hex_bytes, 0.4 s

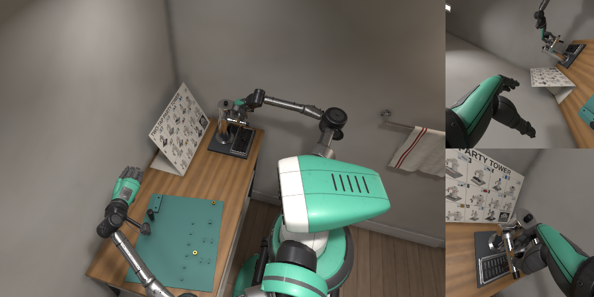R 98 1054 1097, -1 100 1, -53 -1 85, 22, tips 14 27 124, 23 64 124, 6 63 123, -10 43 56, -22 42 51. L -307 922 593, -25 76 60, -39 49 -78, 96, tips 15 12 123, 21 -106 124, 4 -106 125, -13 -107 122, -28 -104 102. Base. Camera 2084, 1 76 65, 100 -2 0

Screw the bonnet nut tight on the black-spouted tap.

8067D88108167FF801BDA7BC65889A8158CB8427FF89D839800800800800800800800800800800800800000800800800800800800800800800800800800800800800800800800
